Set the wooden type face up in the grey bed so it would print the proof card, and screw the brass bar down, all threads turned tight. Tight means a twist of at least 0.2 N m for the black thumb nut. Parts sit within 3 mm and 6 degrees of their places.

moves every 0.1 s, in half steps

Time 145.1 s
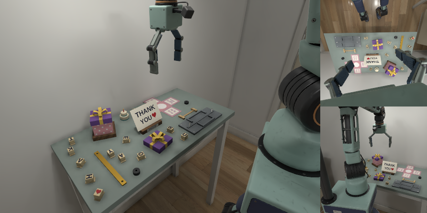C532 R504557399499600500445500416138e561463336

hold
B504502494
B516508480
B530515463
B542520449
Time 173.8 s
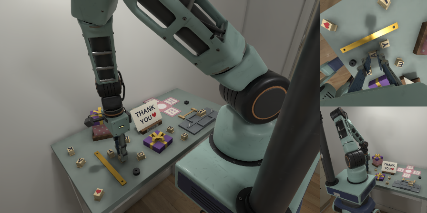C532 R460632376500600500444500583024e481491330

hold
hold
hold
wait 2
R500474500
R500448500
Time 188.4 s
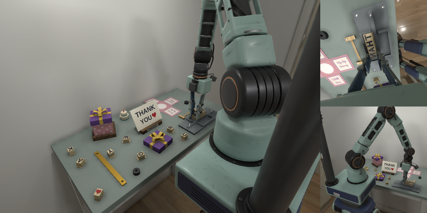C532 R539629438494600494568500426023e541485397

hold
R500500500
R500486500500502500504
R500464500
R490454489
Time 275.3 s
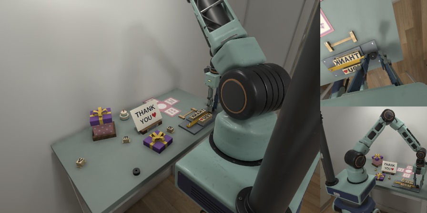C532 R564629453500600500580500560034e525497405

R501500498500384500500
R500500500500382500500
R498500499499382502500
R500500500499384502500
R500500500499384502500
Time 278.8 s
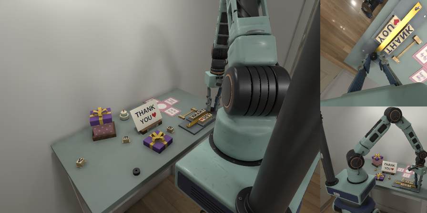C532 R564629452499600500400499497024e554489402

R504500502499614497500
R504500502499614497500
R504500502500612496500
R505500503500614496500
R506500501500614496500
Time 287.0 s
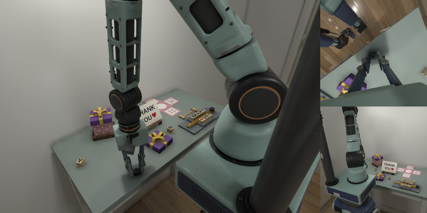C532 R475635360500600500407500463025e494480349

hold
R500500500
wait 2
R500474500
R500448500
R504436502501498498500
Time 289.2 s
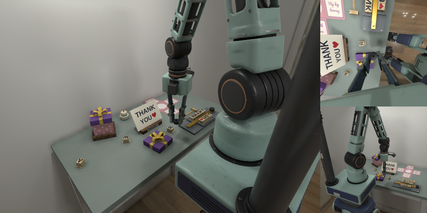C532 R515612405499600500593500464024e537467366

R559526563500398500500e525520556
R556526559500404500500e537522557
R545522550502420501500e559522554
R535520539502438501500e579524548
R526518530502454501500e574524539
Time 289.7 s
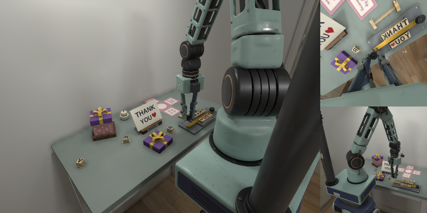C532 R529619419500600499590500543024e550473382

R517518521502470501500e554524532
R508520511502484501500e530520525
R503520504500494500500e513516519
R500516500e507512514
R500510500e505508509
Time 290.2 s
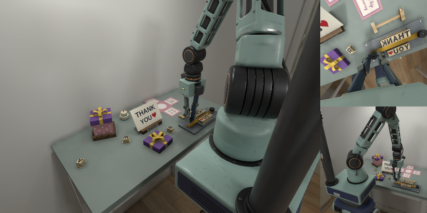C532 R531624423500600499583500556024e559478388

R501506498e506504507
R501504498e508504506
Re505504503
hold
R500500500
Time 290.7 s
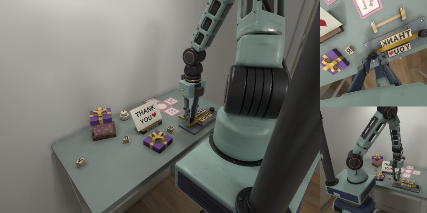C532 R531625422500600500583500556024e560479389

hold
hold
R498500499
Re505502503
R498504499
R500508500e510508507
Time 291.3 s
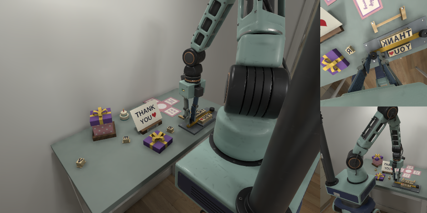C532 R531625422500600500583500556024e561480390

R499510502e511510510
R500510500e508510511
R500512500e506510510
R500512500e507510510
R500508500500536500500e493502506
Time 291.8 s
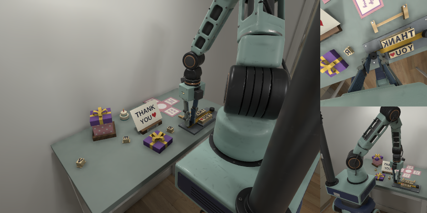C532 R531628422500600499583500556024e563483393

R500504500501584498500e470492499
R500504500501612498500
R500504500501618498500
R500504500501620498500
R502504501501620498500
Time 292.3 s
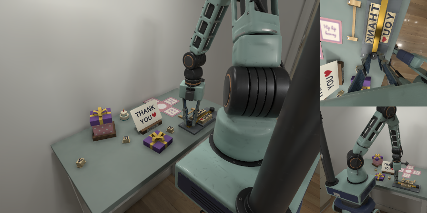C532 R531628422499600500589501454024e554480391

R502504501499620497500
R502504501499620497500
R502504501499620497500
R502504501499620497500
R502504501499620497500
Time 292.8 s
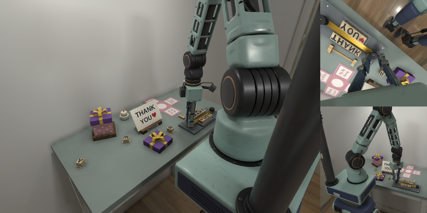C532 R531629422499600501508501400024e544478389

R502504501499620497500
R503504499499620497500
R504504500499622497500
R504504500499620497500
R503504499499620497500
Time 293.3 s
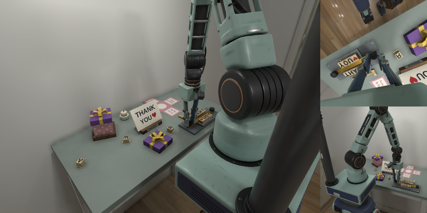C532 R531629422500600501409500459024e534478387

R503502499499620497500
R503502499499622497500
R503502499501620498500
R503502499501618498500
R502502501499618497500
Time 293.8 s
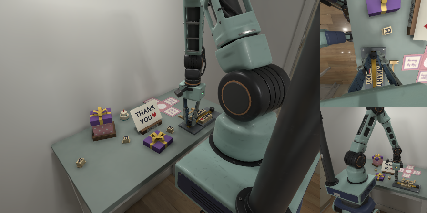C532 R531629422499600500424499565024e524480385

R502502501499620497500
R502502501501620498500
R502502501501620498500
R502502501499616497500e442522488
R501502503499616497500
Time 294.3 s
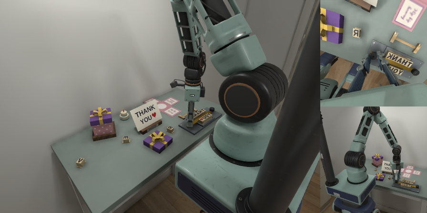C532 R531629422499600500515500599024e511483383

R501502503502618496500
R503502504501618498500
R503500504501620498500
R503500504502618496500
R502500505502618496500
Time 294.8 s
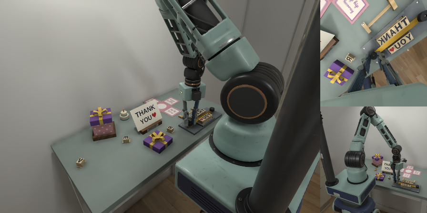C532 R531629422499600500595501530024e499489380

R502500505502618496500e444538487
R504500506501582498500
R504500506501536498500
hold
hold
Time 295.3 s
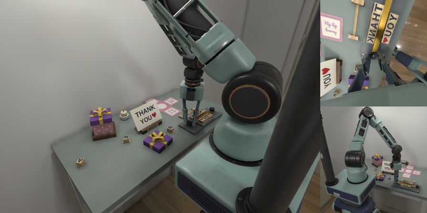C532 R531629422499600499595501470024e492494379

R504500506502500496510
hold
hold
R499500497500498500500
R499500497500496500500
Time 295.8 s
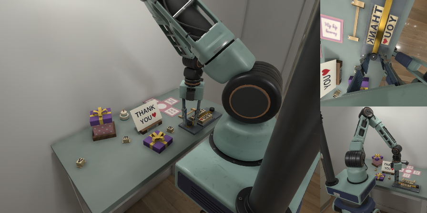C532 R531629422500600500596500470034e492495378

R500500500500464500500
R500500500500416500500e522486506
R500500500500388500500
R500500500498382499500
R500500500497382501500
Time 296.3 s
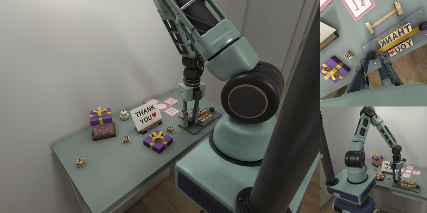C532 R531629422500600500585500553034e498490380

R500502500499382502500
R500500500499382502500
R501500498500382500500
R500500500500382500500
R501500498497382501500
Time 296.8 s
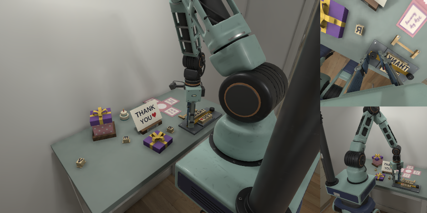C532 R531629422500600500489500599034e510484383

R498500499497382501500
R498500499499382502500
R500500500499382502500
R500500500500382500500
R500500500500382500500
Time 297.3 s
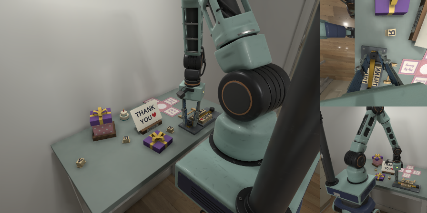C532 R531629422500600501405500533034e522480386

R501500498497384501500
R500500500497382501500
R500500500499382502500
R500500500499382502500
R500500500499384502500
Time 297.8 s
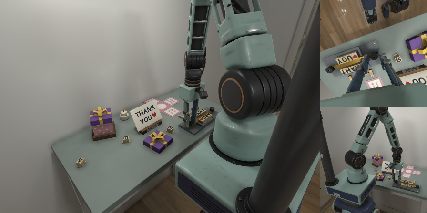C532 R531629422500600500430500429034e533479388

R498502499499382502500
R499500497500382500500e528500506
R501500498500382500500
R500500500499384502500
R500500500499384502500
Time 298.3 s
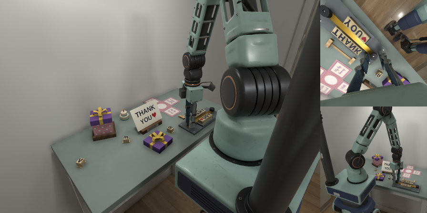C532 R531629422500600500533500406034e542479390

R500500500499382502500
R500502500499382502500e532506506
R500502500499384502466
R500500500500418500500
R500498500500466500500
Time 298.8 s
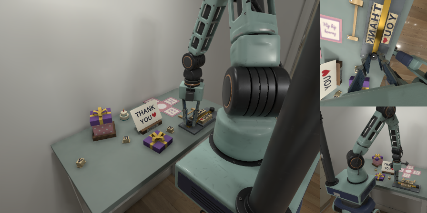C532 R531629422500600500595500470025e551480392

R500500500500494500500
R501500498500502500500
R501500498500536500500
R501500498500584500500
R501500498501612498500
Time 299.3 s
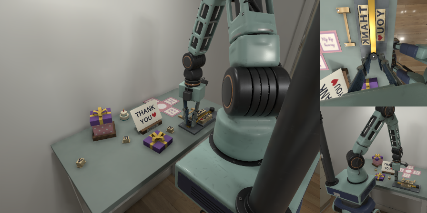C532 R531629422500600500582500443024e549480391

R501500498501618498500
R500500500501618498500
R500500500499618497500
R502500501501618498500
R502500501501618498500
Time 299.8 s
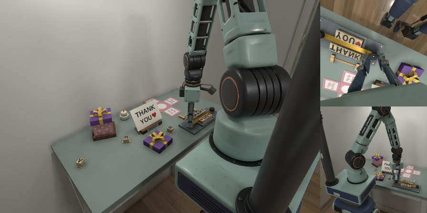C532 R531629422499600500485500401024e539479389

R502500501499618497500
R502500501499616497500
R502500501501618498500
R502498501501618498500
R502498501501618498500
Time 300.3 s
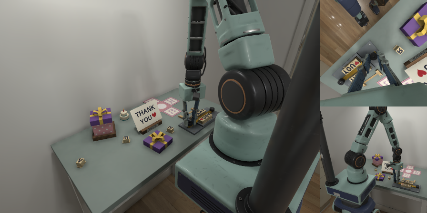C532 R531630422499600500404499471024e530479388

R502498501502618496500
R504498502500616496500
R504498502499616497500
R504498502501618498500
R504498502502620496500e444514487
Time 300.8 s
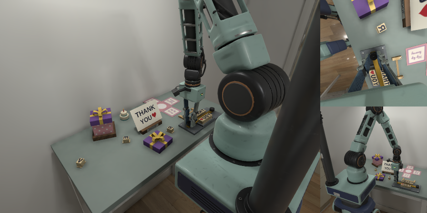C532 R531630422499600500432499573024e519481385

R504498502502618496500
R504498502502618496500
R504498502499620497500
R505498503499618497500
R505498503501618498500
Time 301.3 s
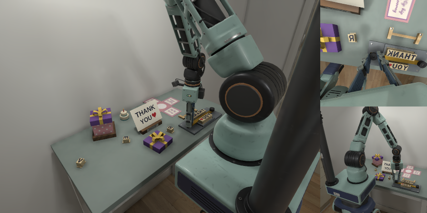C532 R530630422499600500537501593024e506486383

R504498502502616496500
R503498504500616496500
R503498504501618498500
R503496504501620498500e454530485
R503496504502616496500
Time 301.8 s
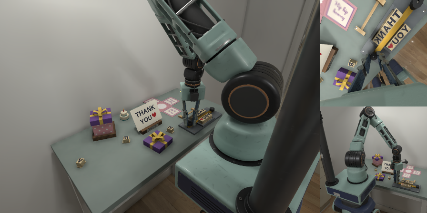C532 R531630422499600499600501496024e494493380

R503496504502582496500
R503496504501534498500
R503496504501506498500
hold
R503496504501500498510
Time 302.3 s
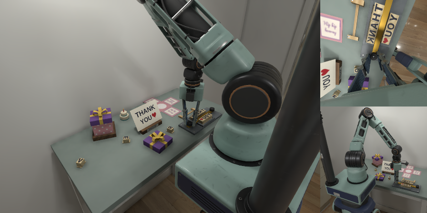C532 R531630422499600500595500470024e491496378

hold
hold
hold
R501502498500496500500
R501502498500462500500
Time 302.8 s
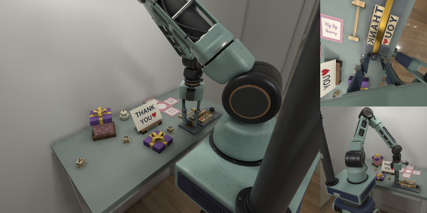C532 R531630422500600500597500474034e491495378

R501500498498416499500
R501500498498390499500
R500500500499384502500
R500500500499382502500
R500500500500380500500
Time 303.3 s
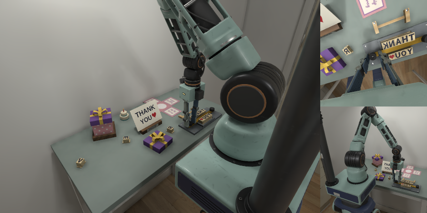C532 R531630422500600500571500570034e501489381

R499500497498380499500e536480508
R501500498497382501500
R500500500499382502500
R500500500499382502500
R500500500500382500500
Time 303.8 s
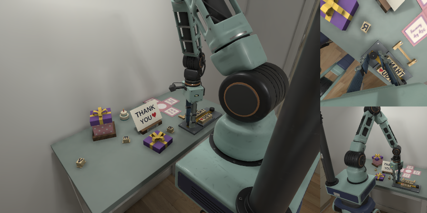C532 R531630422500600500478500598034e512483384

R500500500500382500500
R500500500497382501500
R500500500497382501500
R500500500499380502500
R499500497499382502500
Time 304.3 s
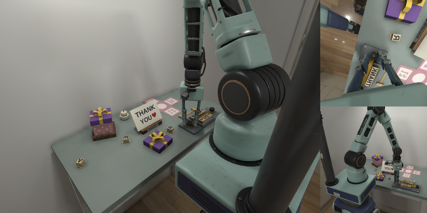C532 R531630422500600500401500511034e524480386

R500500500499384502500
R500500500500382500500
R500500500500382500500
R499500497497382501500e530500507
R500500500497384501500
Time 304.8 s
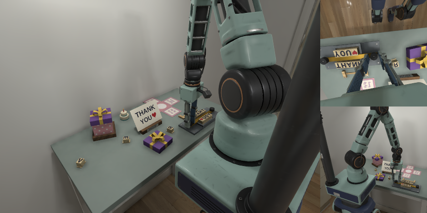C532 R531630422500600500447500415034e534479388

R500502500499384502500
R500500500499384502500
R501500498499382502500
R500500500499382502500
R500502500499382502500
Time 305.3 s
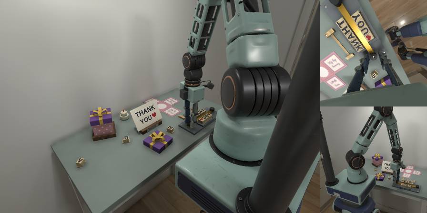C532 R531630422500600500553500415034e544479390

R500500500499384502500
R498500499499384502466
R500500500502418501500
R500500500502466501500
hold
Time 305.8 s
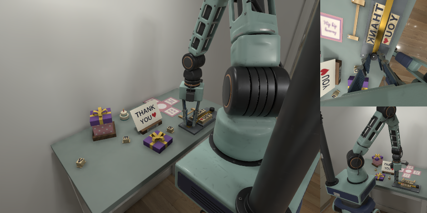C532 R531630423500600500596500471025e552480392

hold
hold
hold
R501500498500536500500
R501500498500586500500
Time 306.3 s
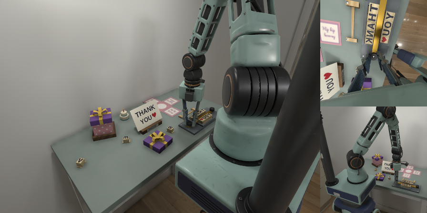C532 R531630422500600500588500453024e551480392

R501500498498614499500
R501500498499620497500e455496492
R501500498499618497500
R500500500499618497500
R500500500499616497500
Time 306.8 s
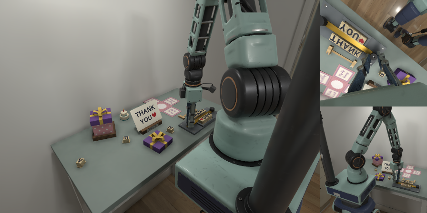C532 R531630422499600500507500400024e541479390

R500500500499618497500
R502500501501618498500
R502500501501618498500
R502500501501618498500
R501500503501616498500
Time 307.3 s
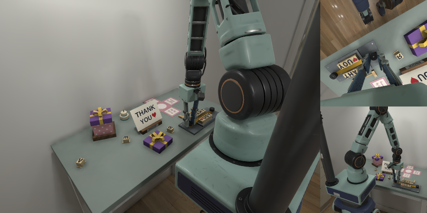C532 R531630422499600500408499460024e532479388

R501500503499618497500e449506491
R503500504499618497500
R503498504502618496500
R503498504502618496500
R503498504502616496500
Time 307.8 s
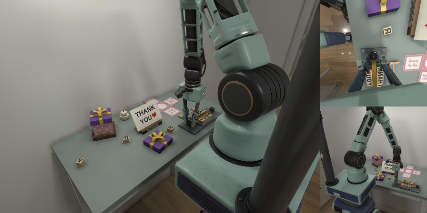C532 R531630422499600500418499557024e521481386

R503498504500616496500
R505498503500618496500
R505498503502618496500
R505498503502618496500
R505498503502618496500
